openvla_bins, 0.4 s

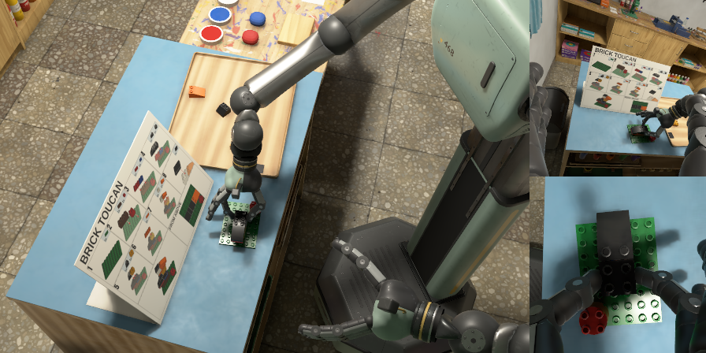R -62 99 1514, -9 85 51, -99 -14 6, 25, tips 0 -22 143, 23 78 145, 0 20 145, -23 81 144. L 101 182 951, -88 -22 41, 35 -90 26, 126, tips 0 76 145, 23 -74 147, 0 -74 147, -23 -74 147. Base. Camera 2166, 2 -53 -85

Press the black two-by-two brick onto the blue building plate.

128 128 127 128 128 128 81 128 103 135 128 134 125 128 161 141 128 133 125 128 128 128 128 128 128 255 128 128 128 128 128 128 128 128 128 128 128 128 128 128 128
